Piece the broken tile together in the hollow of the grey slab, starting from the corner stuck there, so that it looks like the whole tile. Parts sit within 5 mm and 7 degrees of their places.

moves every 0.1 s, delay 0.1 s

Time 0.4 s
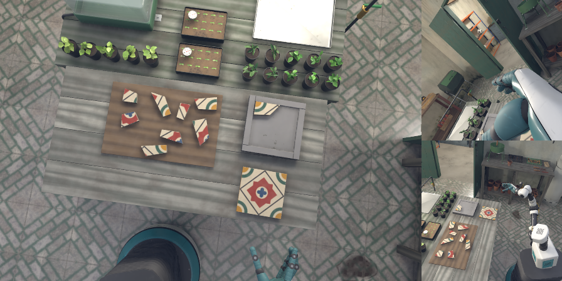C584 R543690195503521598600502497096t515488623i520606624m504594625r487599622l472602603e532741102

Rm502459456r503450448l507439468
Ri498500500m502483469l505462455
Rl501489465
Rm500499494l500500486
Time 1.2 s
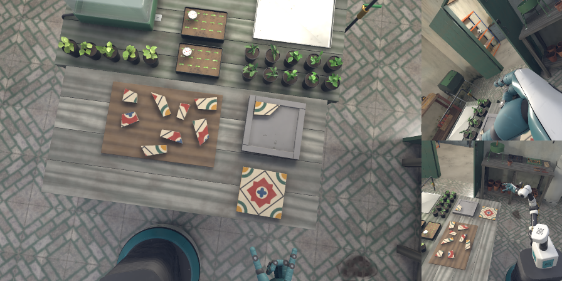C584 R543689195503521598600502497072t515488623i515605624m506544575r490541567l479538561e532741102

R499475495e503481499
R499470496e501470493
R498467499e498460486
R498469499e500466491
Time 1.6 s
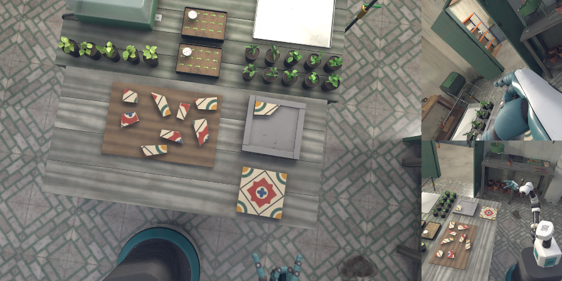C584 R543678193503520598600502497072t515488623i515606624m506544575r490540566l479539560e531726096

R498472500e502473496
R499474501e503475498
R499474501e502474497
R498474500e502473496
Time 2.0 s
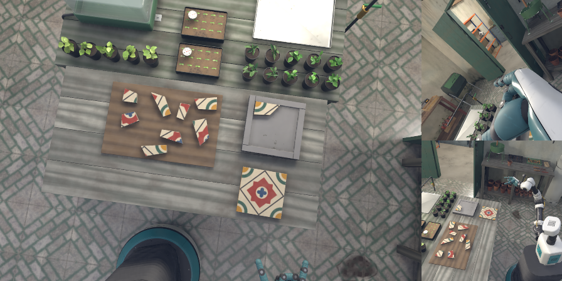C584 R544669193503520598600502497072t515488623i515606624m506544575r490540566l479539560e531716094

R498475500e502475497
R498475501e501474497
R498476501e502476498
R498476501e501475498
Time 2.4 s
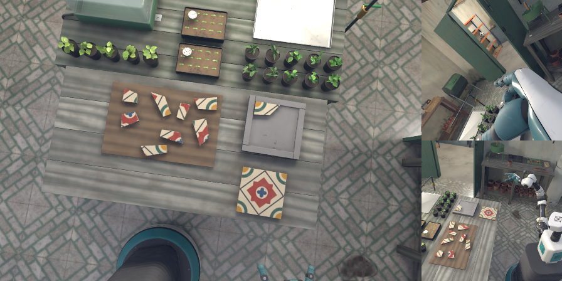C584 R543658194503520598600502497072t515488623i515606624m506544575r490540566l479539560e531701091

R498477502e501476498
R498479502e502478499
R498483503e504485503
R498489503e506495507
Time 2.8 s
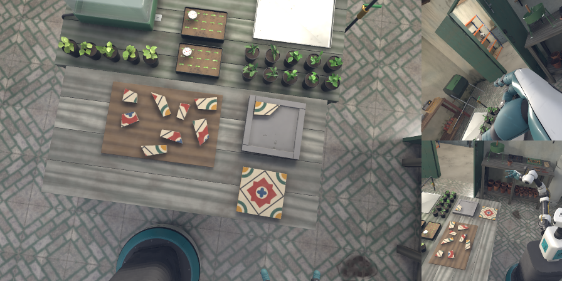C584 R543650194503520598600502497072t515488623i515606624m506544575r490540566l479539560e531691089

R498495503499500500500e505501506
Re502503504
hold
hold
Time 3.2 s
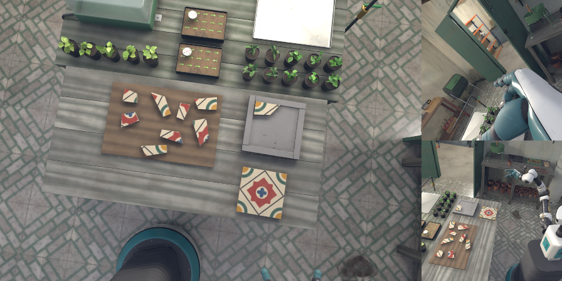C584 R543650195503521598600502497072t515488623i515606624m506544575r490540566l479539560e532690091

hold
hold
R497498501501499500500
R494499504501498502500
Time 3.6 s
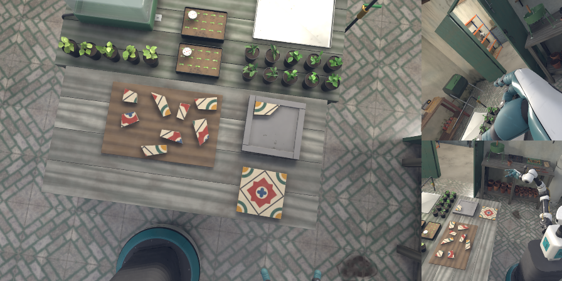C584 R543650195502521598600502497072t515488623i515606624m506544575r490540566l479539560e532690091

R489502510503495505500
R482504516504492509500
R475506521506489513500
R470507524507487517500
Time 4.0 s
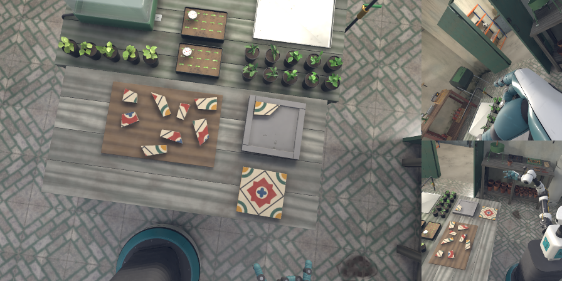C584 R537652201491515598599514507072t515488623i515606624m506544575r490540566l479539560e533691093

R464509527508484521500
R459509528509481525500
R454508528509480531500
R451507526509479536500
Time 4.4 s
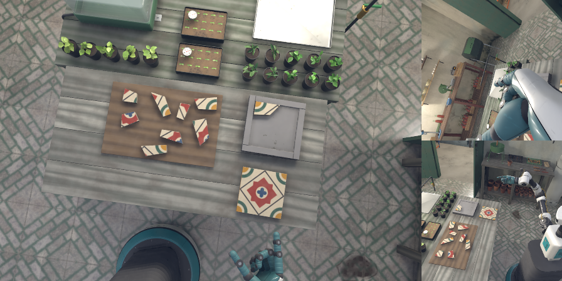C584 R520656212465495593583544534072t515488623i515606624m506544575r490540566l479539560e535697101

R451505523508478541500
R452502521507477547500e502532531
R455499519505477553500e499529528
R461497515502478557500e498531528
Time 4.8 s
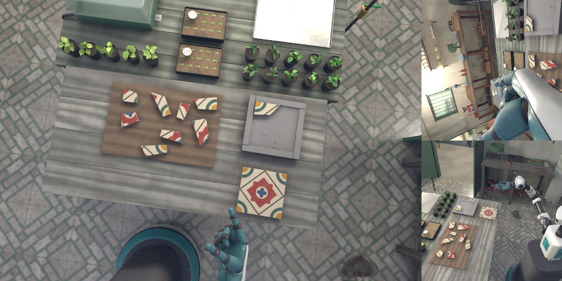C584 R501657220454458578528577558072t515488623i515606624m506544575r490540566l479539560e535707111

R469496513499477560500e496537531
R478496514496477564500e493539530
R489498516492478567500e491542529
R498503518489478570500e488542527
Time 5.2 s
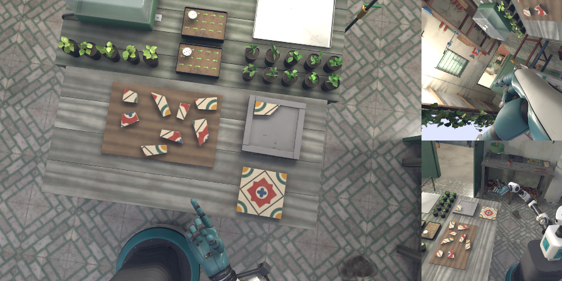C584 R494656224478433570453571553072t515488623i515606624m506544575r490540566l479539560e534717119

R507510521487479572500e486544524
R515519524484480572500
R520528527482480572500
R523538530481481572500
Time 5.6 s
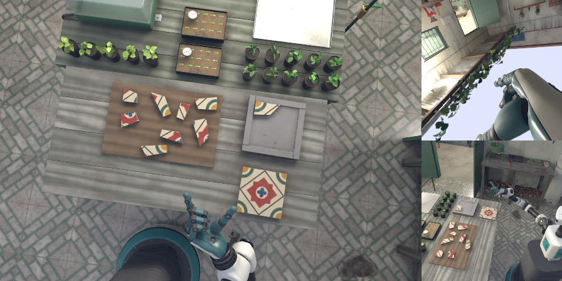C584 R499662233520448583403499523072t515488623i515606624m506544575r490540566l479539560e529733129

R523549533480483571500
R520559533479485570500
R516568532478486568500
R510574530478488565500
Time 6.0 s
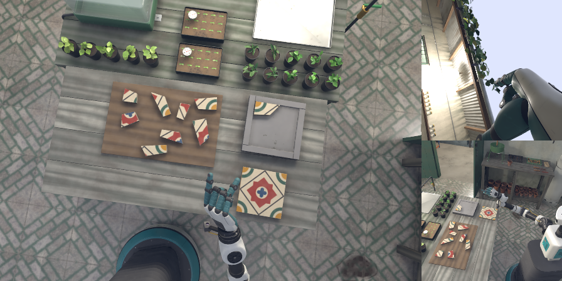C584 R510690248522507597452414517072t515488623i515606624m506544575r490540566l479539560e519753134

R504577526479490562500
R498579522479493558500
R493577516479494554500
R487575512480495549500
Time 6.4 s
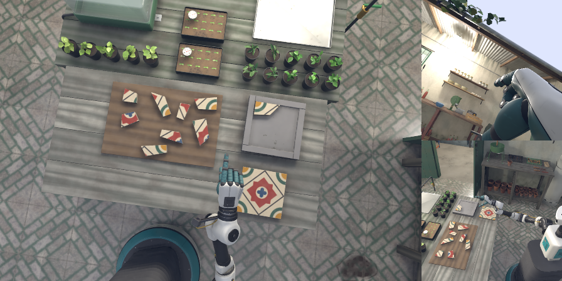C584 R509724258488540591527413542072t515488623i515606624m506544575r490540566l479539560e509766135

R483569507481497544500
R481565504482498539500
R480554501484499533500
R481546498486499528500
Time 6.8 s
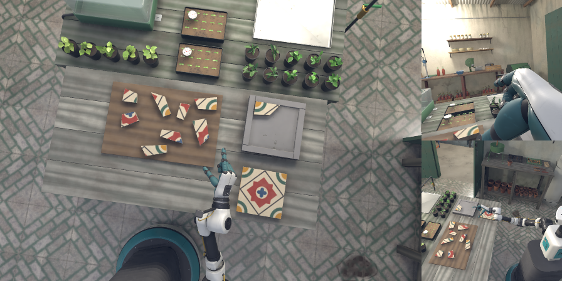C584 R501752260459546579565453560072t515488623i515606624m506544575r490540566l479539560e501775134

R482537497488499523500
R485528497491499517500
R489518497493500511500
R494510498496500506500
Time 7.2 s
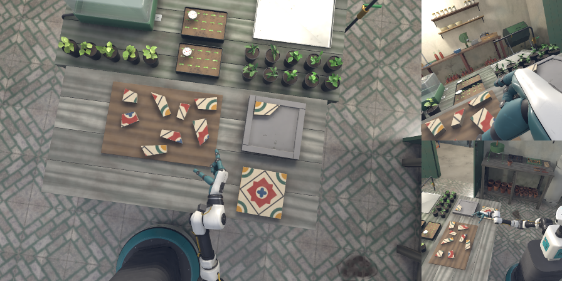C584 R494764259447543573573480565072t515488623i515606624m506544575r490540566l479539560e497778133

hold
hold
R499497498500500500500
hold
hold
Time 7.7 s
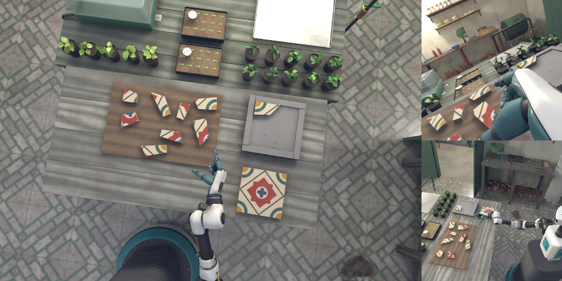C584 R494766259446543572573483566072t515488623i515606624m506544575r490540566l479539560e497779133

B502497503
B507488512
B515477524
B523466536
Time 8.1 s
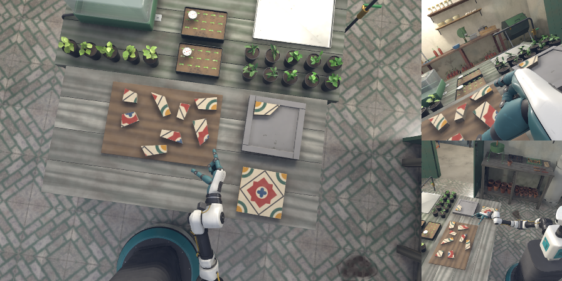C584 R491764262444543571572482567072t515488623i515606624m506544575r490540566l479539560e500778139

B529457545
B533451552
R499499501 B536448556
B537447556
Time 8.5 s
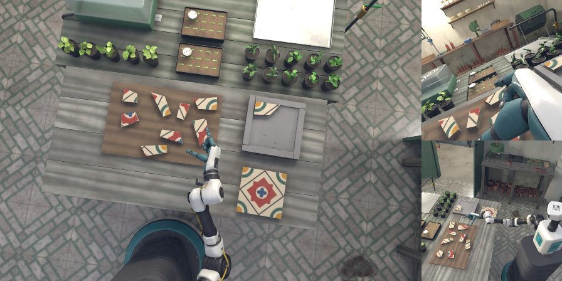C584 R484766288435543563562483576072t515488623i515606624m506544575r490540566l479539560e507778168

B535449554
B531455549
B526462541
B519472530
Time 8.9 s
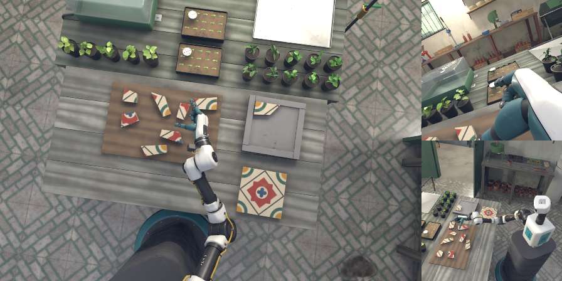C584 R471766312427543553551483584072t515488623i515606624m506544575r490540566l479539560e510779191

B511483518
hold
hold
hold
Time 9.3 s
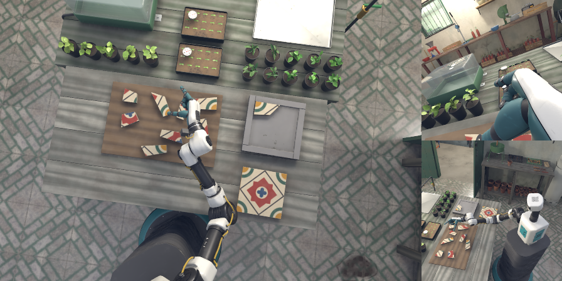C584 R464766321424543549546483587072t515488623i515606624m506544575r490540566l479539560e511779203

hold
hold
hold
hold
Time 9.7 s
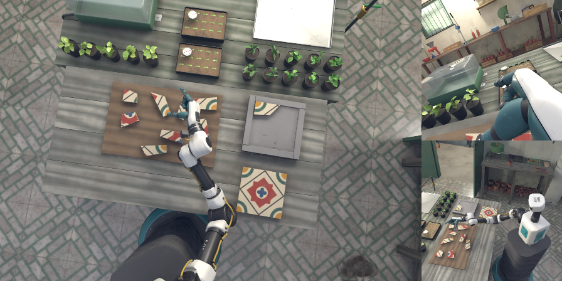C584 R464766321424543549546483587072t515488623i515606624m506544575r490540566l479539560e511779204

hold
hold
hold
R496502498498505499500t500503501i500497501
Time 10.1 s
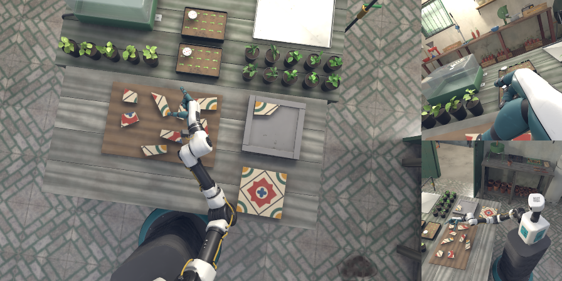C584 R464765321424543549546483587072t515488623i515606624m506544575r490540566l479539560e511779203

R492506497497510498500t500512501i500489501
R486510495495516497500i500489501
R483513494493520497500t500512500i500487500
R480515494492523497500t500511500i500494500
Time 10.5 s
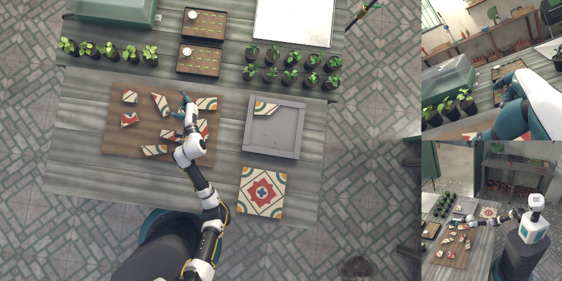C584 R462769321432547556556485581056t515498625i515595625m506544575r490540566l479539560e502782203

R480517494491524497500t500506500i500494500
R479518494490525497500t500505500i500495500
R479517495490525498500t500514500i500484500m500500498r500500498l500500498
R480516495490524498500t500505500i500494500m500500499r500500499l500500499
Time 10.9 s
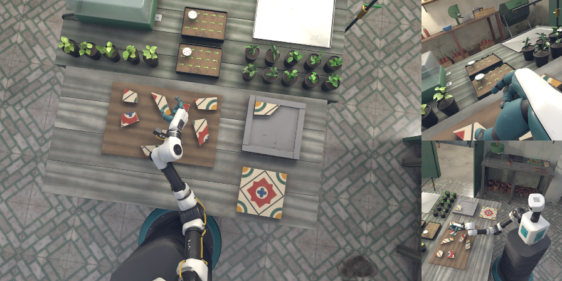C584 R454777319457559569582492557041t515508624i515585625m506544574r490540566l479539560e472785202

R481515496489522498500t500499500i500502500m500500501r500499500
R484513497487519498500t500494500m500500501r500500501l500500501
R487510498486515498500
R492506498486509497500
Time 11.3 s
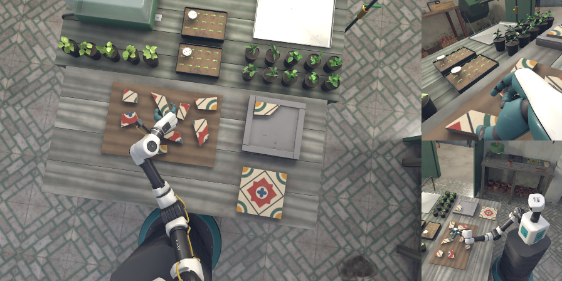C584 R448784318479571567595498532039t515510625i515584625m506544574r490540566l479539559e457777207

R497501499489503497500
R500498499493500498500
hold
hold
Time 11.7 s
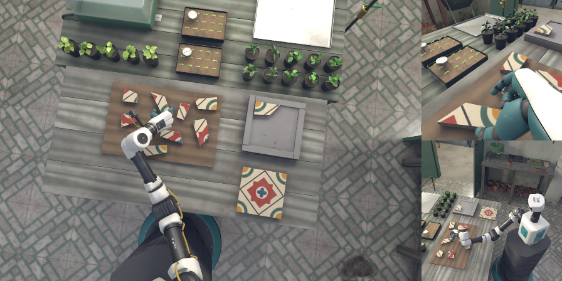C584 R447786318485580558596499527040t515509625i515584625m506544574r490540566l479539560e454773210

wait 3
R499497499
R499496498
hold
hold
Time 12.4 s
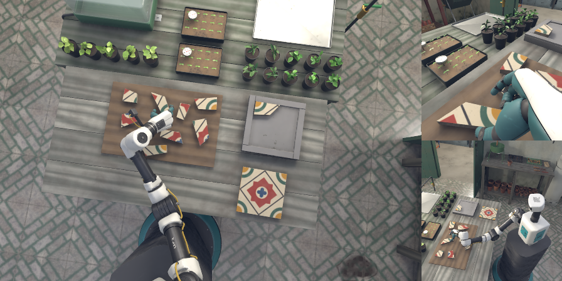C584 R446786318485580558596499527040t515509625i515584625m506544574r490540566l479539560e454773210

hold
R498505507
R495512514
R494517517
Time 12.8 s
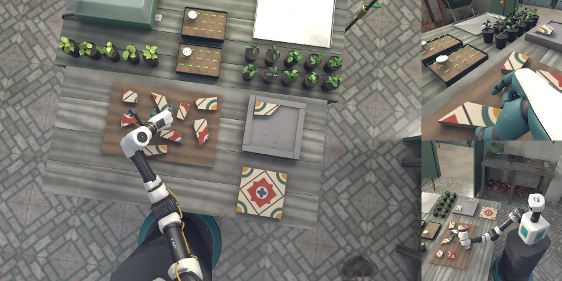C584 R446788321485580558596499527040t515509625i515584625m506544574r490540566l479539560e454771212

R494518514
R497516508
R499513502
R500507499501499500500
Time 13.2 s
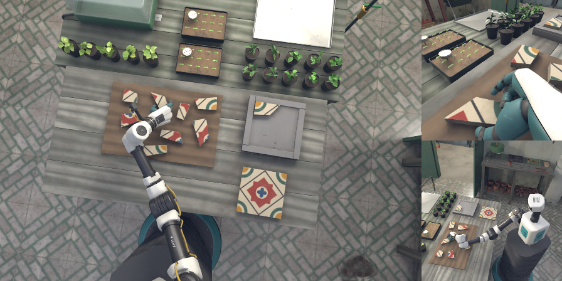C584 R444796325485580558596499527040t515509625i515584625m506544574r490540566l479539560e453768215

hold
hold
Rt500506500i500495500
hold
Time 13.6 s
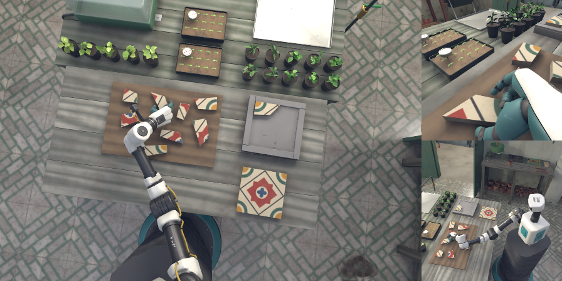C584 R444797325484580558596498528038t515510625i515583625m506544574r490540566l479539560e453768214

Ri500495500
Rt500504500i500495500
Ri500495500
Rt500503500i500495500
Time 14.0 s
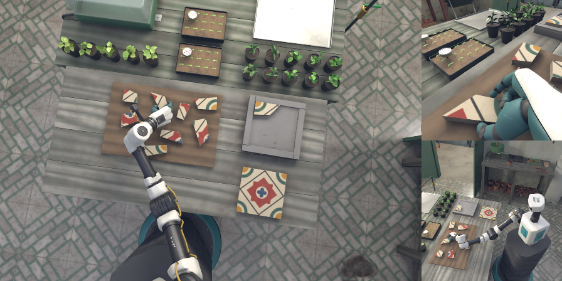C584 R444797325484580558596498528029t515516625i515576625m506544574r490540566l479539560e453768214

Rt500504500i500495500
Rt500504500i499495500
Ri500497499
Rt501510498i501490498m500500498r500500498l500500498
Rt501517496i502484496m500500497r500500497l501500497
Rt501519496i502482496m500500497
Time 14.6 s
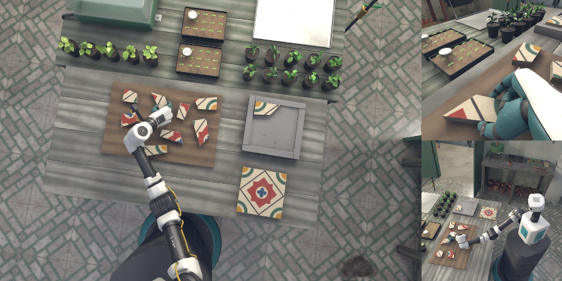C584 R444797325484580558596498528024t515519624i515573625m506544572r490540564l479539558e453768214

Rt501519496i502481496m500500497r500500497l501501497
Rm500500497r500500497
Rm500500497r500500497l500500498
Rm500500497r500500497l500500498
hold
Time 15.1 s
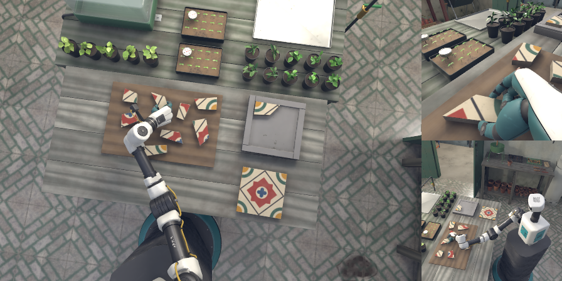C584 R444797325484580558596498528024t515519624i515573625m506544568r490540560l479540554e453768214

Rt502519496m500500497r500501497l500501498
R499492498
R499482498m500500497l500501498
R501469499505500502500m500501498r499501499
R504460497512499504500
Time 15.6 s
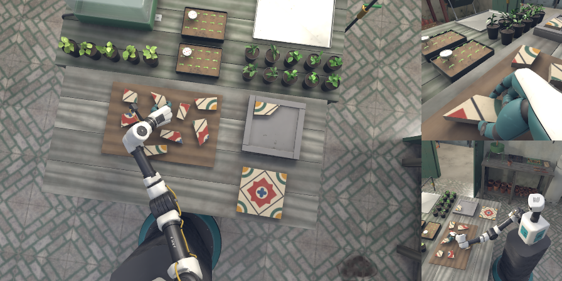C584 R444791325483578560596499528024t515519624i515573625m506544564r490541557l479541551e453768214

R519464496514494505500
R540476497510487504500m500501499r500501499l500501500
R559488498505481502500
R565494498502479501500
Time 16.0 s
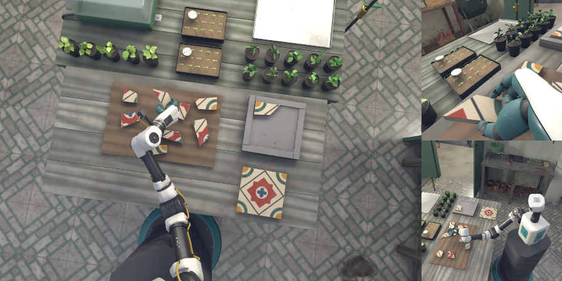C584 R454781325472568567592499539025t515519624i515572625m506545563r490542556l478542551e462776210

R564496498501478500500
R563496498501478500500
R564497498501477500500
R564497498500478500500
